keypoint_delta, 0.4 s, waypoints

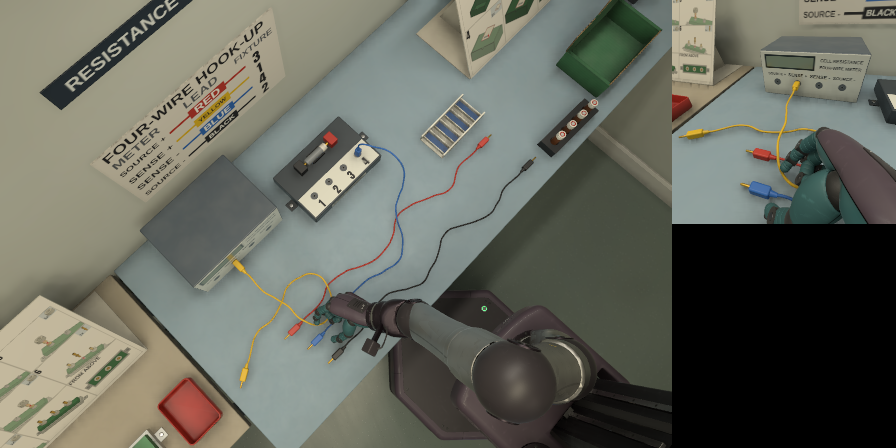R -21 1123 5, -44 79 -44, -71 0 70, 24, tips 15 20 124, 15 74 125, 6 43 74, -10 40 66, -21 39 60. Base. Camera 1160, 0 98 22, 100 0 0

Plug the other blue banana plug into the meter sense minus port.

R489509489496502508508502496t500505500i500493500m500500499r500500500l500500500 B500501500
